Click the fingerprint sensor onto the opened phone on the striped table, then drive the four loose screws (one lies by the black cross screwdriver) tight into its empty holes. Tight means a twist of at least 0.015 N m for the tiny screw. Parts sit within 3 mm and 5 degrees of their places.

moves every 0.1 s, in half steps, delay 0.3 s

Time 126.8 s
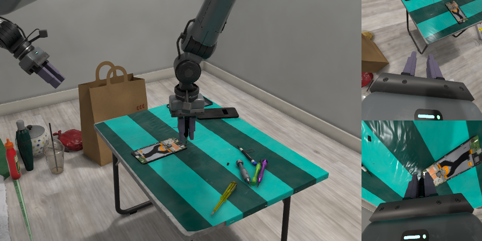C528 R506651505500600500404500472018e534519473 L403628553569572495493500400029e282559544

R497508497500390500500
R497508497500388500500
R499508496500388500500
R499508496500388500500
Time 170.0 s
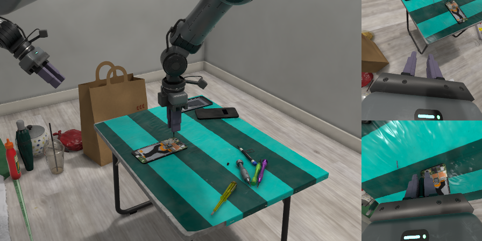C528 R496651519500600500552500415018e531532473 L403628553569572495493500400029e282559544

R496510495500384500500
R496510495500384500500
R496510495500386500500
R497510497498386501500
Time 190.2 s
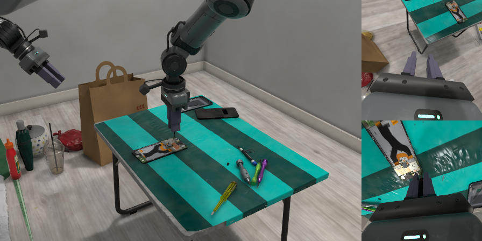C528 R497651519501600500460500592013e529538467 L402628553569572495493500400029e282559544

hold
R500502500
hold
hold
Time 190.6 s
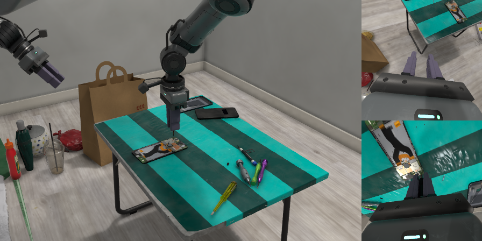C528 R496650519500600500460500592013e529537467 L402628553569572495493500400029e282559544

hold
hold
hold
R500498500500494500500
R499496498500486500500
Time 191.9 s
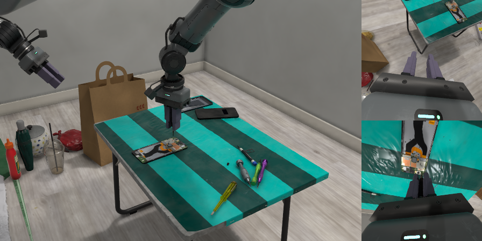C528 R496649516500600500411500546013e531533469 L402628553569572495493500400029e282559544

R498498488500400500500
R498498488500400500500
R499500490500400500500
R497500490500400500500
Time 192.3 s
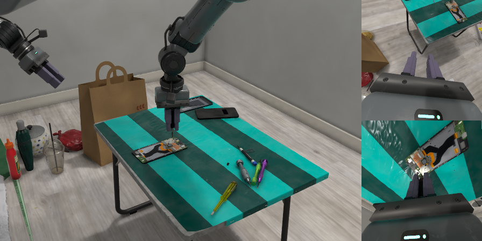C528 R495649514500600500404500472013e532530470 L402628553569572495493500400029e282559544

R497500490500402500500
R499500490500402500500
R498500488500400500500
R496498489500400500500
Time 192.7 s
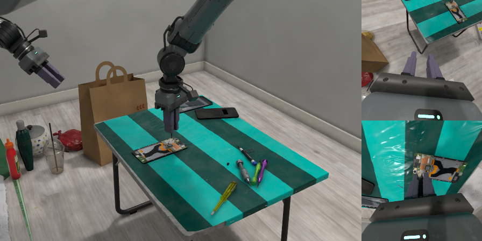C528 R495648512500600500450500413013e532528471 L402628553569572495493500400029e282559544

R496498489500400500500
R499500490500400500500
R499500490500400500500
R499498490501400502500
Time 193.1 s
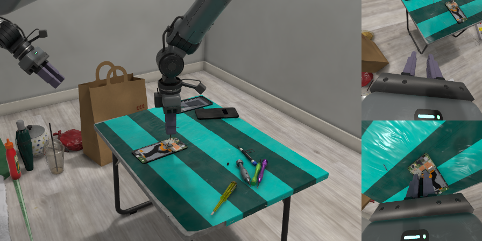C528 R494648509500600500524500403013e533526471 L402628553569572495493500400029e282559544

R497498490501402502500
R496500489500402500500
R497502490500410500500
R500504492500424500500
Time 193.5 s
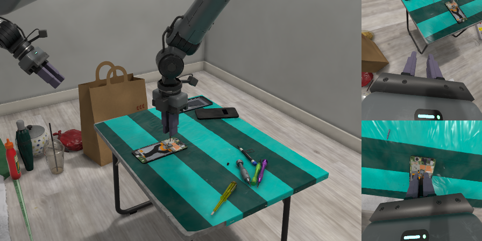C528 R494648507500600500585500447013e533523471 L402628553569572495493500400029e282559544

R500506494500446500500
R501508496500466500500
R499506498500482500500
R498504501
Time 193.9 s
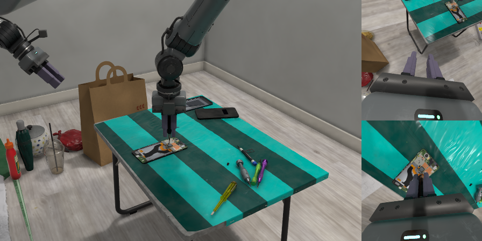C528 R493649505500600500600500507013e533523471 L402628553569572495493500400029e282559544

hold
hold
hold
hold
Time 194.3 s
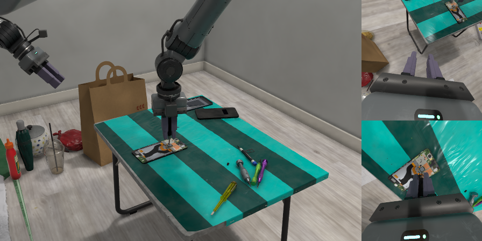C528 R493650504500600500598500519013e533524471 L402628553569572495493500400029e282559544

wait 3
R501502498500504500500
R501504498500506500500
R499504498
R500504500
R500506500
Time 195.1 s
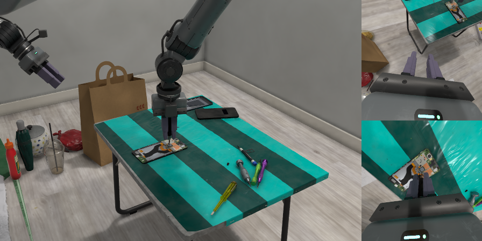C528 R493650504500600500599500517013e533524471 L402628553569572495493500400029e282559544

R500506500
hold
hold
hold
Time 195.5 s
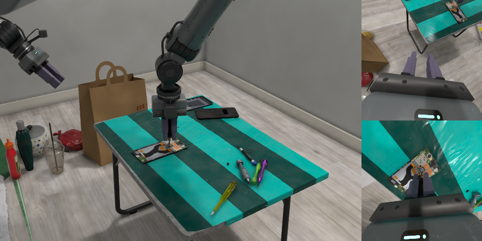C528 R493651504500600500599500516013e533525471 L402628553569572495493500400029e282559544

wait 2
R500506500
R500510500500502500500
R500510500500514500500
R500510500500528500500
R500510500501538498500
R500510500501550498500
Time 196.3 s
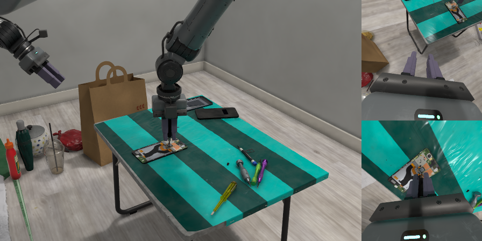C528 R493651504499600500599501514013e533525471 L403628553569572495493500400029e282559544

R502510499500568500500
R502510499500584500500
R502510499500600500500
R501510498499610498500
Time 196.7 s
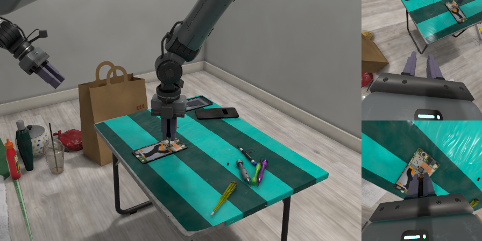C528 R493651504500600500598500480013e533525471 L403628553569572495493500400029e282559544

R501510498499614498500
R501510498499616498500
R501510498500616500500
R501510498500612500500
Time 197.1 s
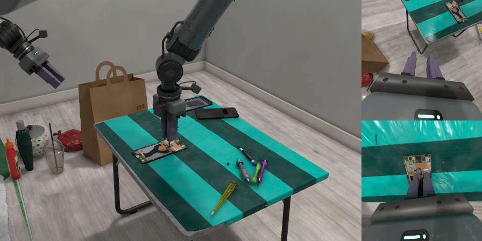C528 R493651504500600500557500418013e533525470 L402628553569572495493500400029e282559544

R501510498499600498500
R501510498499580498500
R501510498500546500500
R501510498500516500500
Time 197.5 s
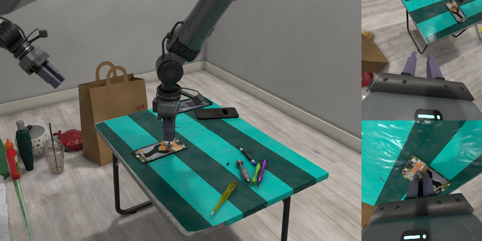C528 R493651504499600500476500403013e533525470 L403628553569572495493500400029e282559544

hold
hold
hold
R501510498498522499500
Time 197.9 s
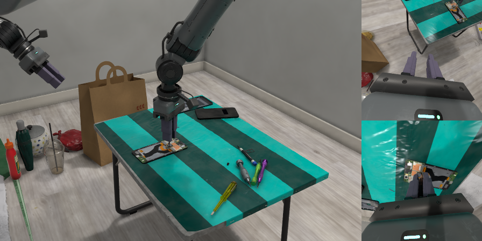C528 R493651504499600501449500414013e533525470 L403628553569572495493500400029e282559544

R501510498498546499500
R501510496500570500500
R501510496500588500500
R499510496499596498500
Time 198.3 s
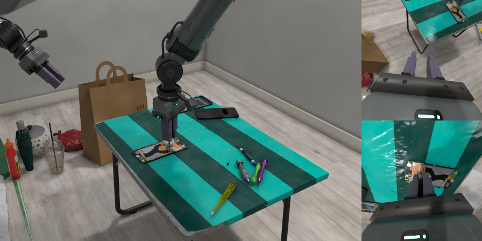C528 R493651504500600500439500420013e533525470 L402628553569572495493500400029e282559544

R499510496499598498500
R499510496500598500500
R499510498498600501500
R499510498498600501500
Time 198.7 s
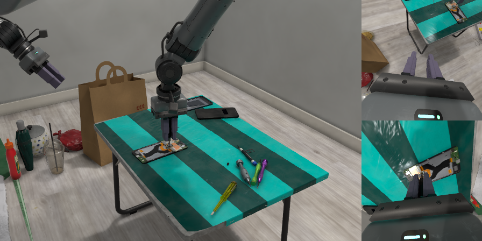C528 R493651504500600500403500474013e533525469 L403628553569572495493500400029e282559544

R499510496500598500500
R499510496500598500500
R499510498500596500500e496514487
R499510498500578500500
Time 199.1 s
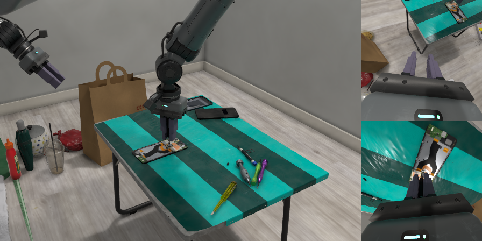C528 R493651504500600500412500547013e532526469 L403628553569572495493500400029e282559544

R499510498500556500510
R499510498500532500505
hold
hold
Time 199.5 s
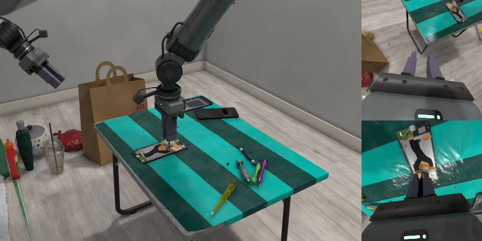C528 R493651504500600500457500590013e532527468 L403628553569572495493500400029e282559544

hold
hold
R497510497500496500500
R499510496500476500500
R501510496499450498500
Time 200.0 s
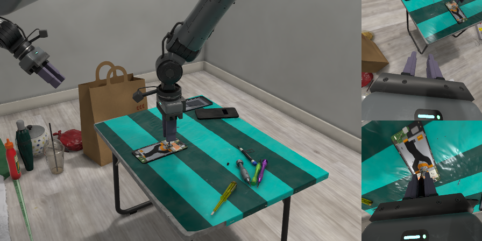C528 R493651505500600500465499594018e532526468 L403628553569572495493500400029e282559544

R501510498499420498500
R498510499498396501500
R497510497498386501500
R499510496500384500500
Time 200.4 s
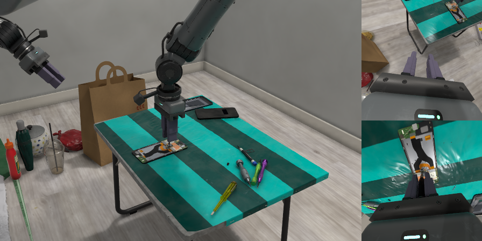C528 R494651504500600501441500581018e532526468 L403628553569572495493500400029e282559544

R499510496500382500500
R499510496500382500500
R499510496500384500500
R497510497500384500500
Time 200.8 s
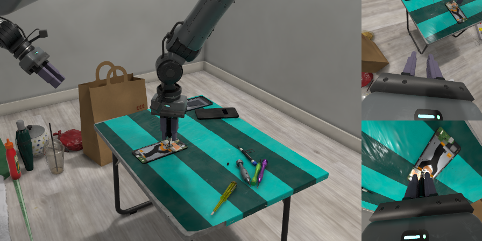C528 R494651504500600500400500508018e532526469 L403628553569572495493500400029e282559544

R498510499500384500500
R499510496499384498500
R499510496499382498500
R497510497500382500500
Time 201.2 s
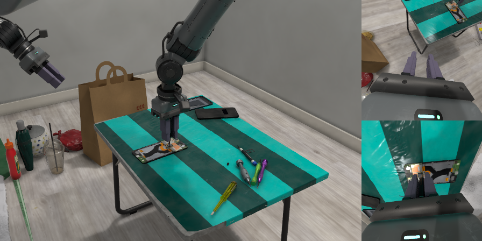C528 R493651505500600500431500428018e533526469 L403628553569572495493500400029e282559544

R499510496500384500500
R499510496500384500500
R499510496500384500500
R499510496500384500500
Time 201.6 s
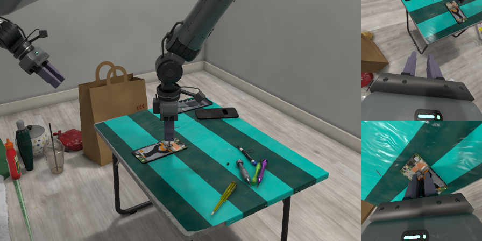C528 R493651505500600501513501401018e533525470 L403628553569572495493500400029e282559544

R499510496499384498500
R497510497499382498500
R497510497498384501500
R499510496498384501500
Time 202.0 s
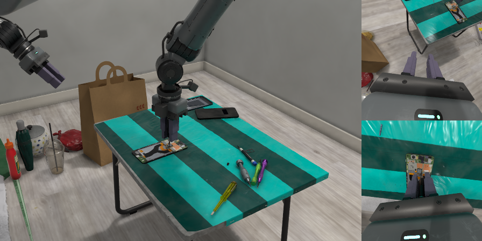C528 R494651504500600501585500447018e533525470 L403628553569572495493500400029e282559544

R499510496500382500500
R499510496500384500500
R499510496500384500500
R499510496500386500500
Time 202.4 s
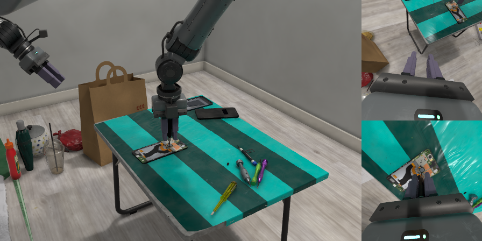C528 R493651504500600500595500532018e533525471 L403628553569572495493500400029e282559544

R497510497500408500500
R497510497500434500500
R498510499500464500500
hold
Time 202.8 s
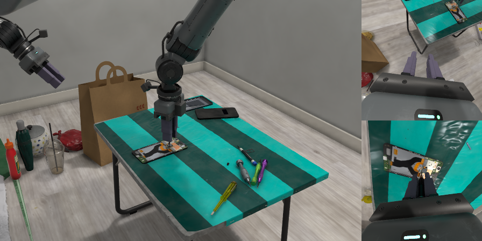C528 R494651504500600500538500592018e533525471 L403628553569572495493500400029e282559544

hold
hold
hold
R499510496500500500482
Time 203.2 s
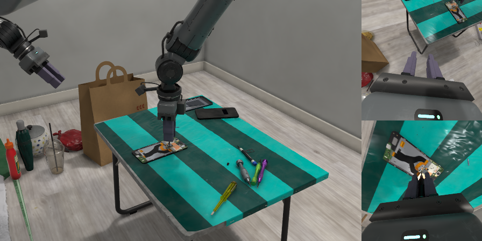C528 R493651504500600501517500599018e533525471 L403628553569572495493500400029e282559544

hold
hold
hold
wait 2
R498510499498512501500
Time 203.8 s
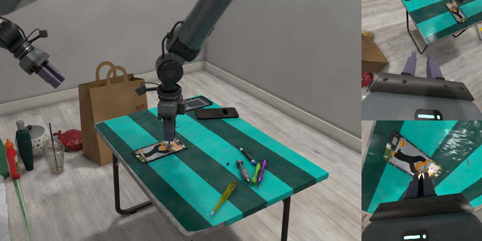C528 R494651504500600501517499599014e533524471 L403628553569572495493500400029e282559544

R497510497498536501500
R497510497500566500500
R497510497500594500500
R497510497500610500500
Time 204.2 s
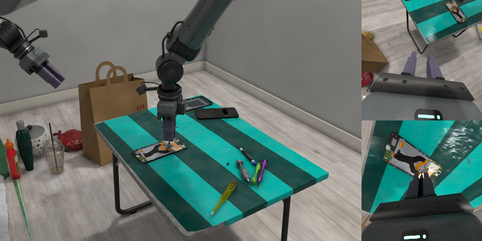C528 R494651504500600500524500597013e533525471 L403628553569572495493500400029e282559544

R498510499500616500500
R498510499500618500500
R498510499500618500500
R498510499500618500500
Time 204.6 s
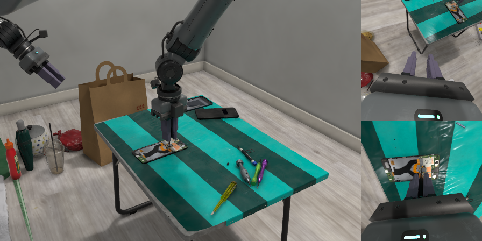C528 R493651504500600500582500557013e533525471 L403628553569572495493500400029e282559544

R499510498500616500500
R500510500500616500500
R500510500500618500500
R500510500500618500500
